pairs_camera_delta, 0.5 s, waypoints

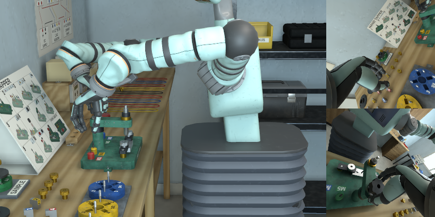R -218 0 1785, 2 97 26, 79 15 -60, 50, tips 12 8 105, 20 71 106, 5 70 105. L -189 50 1379, 1 97 26, 92 9 -39, 19, tips 13 -24 105, 20 -55 105, 5 -55 105. Base. Camera 617, -1 -97 -26

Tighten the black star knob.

R: position x=+0 y=+0 z=+0 rotation rx=+0.1 ry=+0.0 rz=+0.0 grip=-26 thumb thumb_x=+1 thumb_y=+13 thumb_z=-1 index index_x=+0 index_y=-10 index_z=-1 middle middle_x=+0 middle_y=-11 middle_z=-1 | L: position x=+0 y=+0 z=+0 rotation rx=-0.1 ry=+0.0 rz=+0.0 thumb thumb_x=+0 thumb_y=+1 thumb_z=+0 index index_x=+0 index_y=+0 index_z=+0 middle middle_x=+0 middle_y=+0 middle_z=-1 | base forward=+0 left=+0 turn_left=+0.0
